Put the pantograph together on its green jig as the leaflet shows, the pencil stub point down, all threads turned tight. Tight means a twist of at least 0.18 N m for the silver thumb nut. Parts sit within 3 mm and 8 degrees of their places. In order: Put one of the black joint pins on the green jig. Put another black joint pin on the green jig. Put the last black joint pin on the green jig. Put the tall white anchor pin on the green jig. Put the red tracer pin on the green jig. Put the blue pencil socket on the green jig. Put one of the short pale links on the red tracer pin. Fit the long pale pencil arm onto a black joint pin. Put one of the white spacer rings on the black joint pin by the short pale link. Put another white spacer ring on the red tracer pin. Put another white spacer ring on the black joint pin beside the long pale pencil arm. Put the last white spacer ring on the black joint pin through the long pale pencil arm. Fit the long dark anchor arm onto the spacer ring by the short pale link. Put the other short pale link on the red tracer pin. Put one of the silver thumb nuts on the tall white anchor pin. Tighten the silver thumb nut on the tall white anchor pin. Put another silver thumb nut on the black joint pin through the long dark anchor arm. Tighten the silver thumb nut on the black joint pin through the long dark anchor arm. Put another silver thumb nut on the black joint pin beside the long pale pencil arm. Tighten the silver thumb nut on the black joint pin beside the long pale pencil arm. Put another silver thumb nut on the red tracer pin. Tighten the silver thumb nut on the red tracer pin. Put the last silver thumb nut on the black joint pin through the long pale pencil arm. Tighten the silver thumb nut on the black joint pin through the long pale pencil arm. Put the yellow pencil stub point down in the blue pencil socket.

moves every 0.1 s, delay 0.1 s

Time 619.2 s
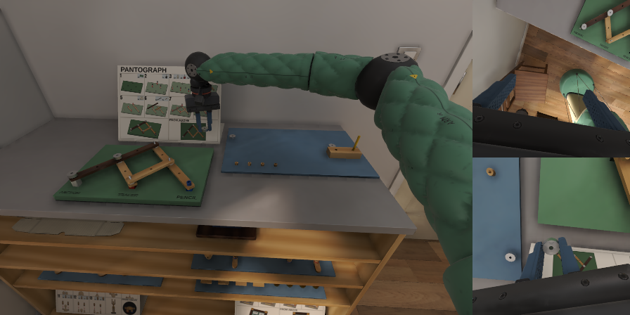C535 R468594430500600500406500466025e579533369 L354497334500600500599500511110e318500228 E494534

R444498490500482500500
R443498489501481500500e439505503
R444498490501482501500e441504500
R446498490501483501500
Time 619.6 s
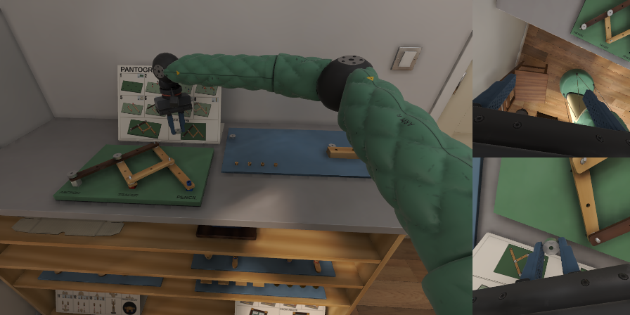C535 R447594427501600500416501445025e563534370 L354497334500600500599500511110e318500228 E494534

R454500491500485501500
R465502493500488500500
R478503496500492500500
R488503497
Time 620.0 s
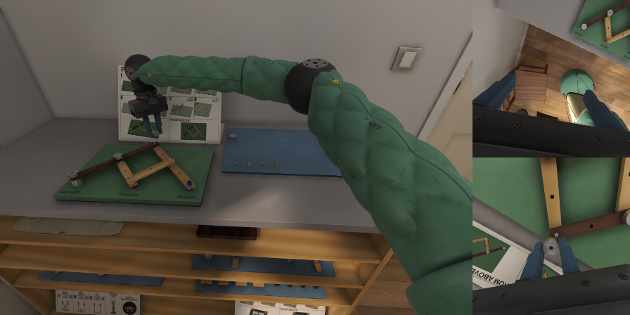C535 R428595424501600500429500429025e543536369 L355497334500600500599500511110e319499228 E494534

R496501498501499501500
hold
hold
hold
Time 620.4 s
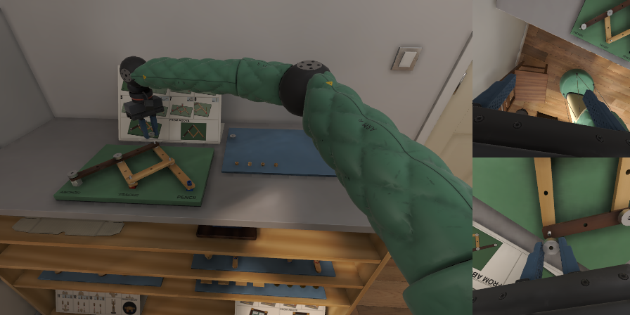C535 R427596424500600500430500428025e542536369 L355497334500600500599500511110e318500228 E494534

hold
hold
R502498499
R503498499
hold
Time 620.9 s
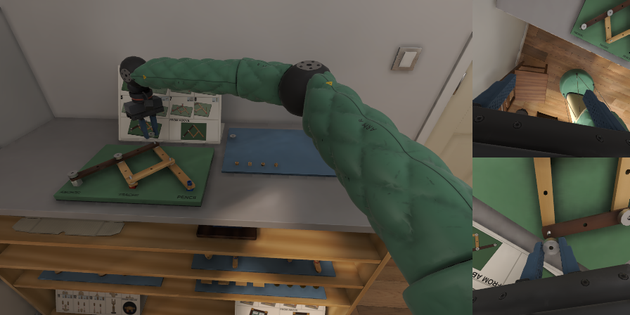C535 R427596424500600500430500428025e542536369 L354497334500600500599500511110e319500228 E494534

R502498499
hold
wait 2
R502499498
R503500498
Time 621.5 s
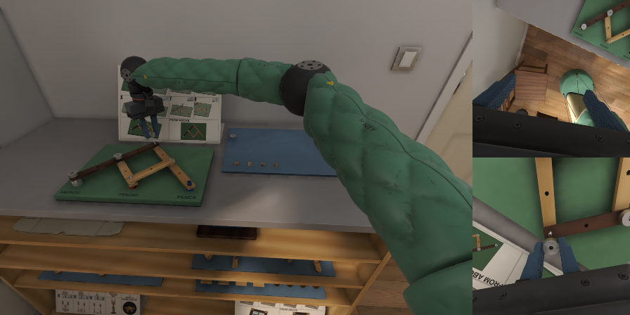C535 R427596424500600500430500428025e542536369 L354497334500600500599500511110e319500228 E494534

R504501497
R504502496
R504502496
R503502497
